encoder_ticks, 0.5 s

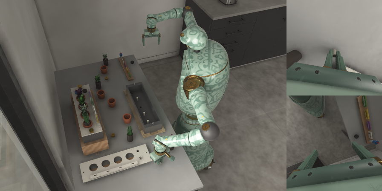R joints 134 75 -124 115 -115 108 -105, 398 -386 223, 0 0 -100, 95 30 0, 110. L joints 74 112 -105 119 97 -65 -17, 200 530 29, -2 0 -100, 70 71 -2, 11. Torso joints 352. Base. Camera 159 1329 1438, 12 -68 -72, -98 -17 0
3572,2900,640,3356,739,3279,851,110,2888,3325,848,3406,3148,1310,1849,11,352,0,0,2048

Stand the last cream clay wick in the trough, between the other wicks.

3575,2899,641,3355,740,3282,849,110,2891,3360,1039,3494,3303,1103,1946,0,350,0,0,2048
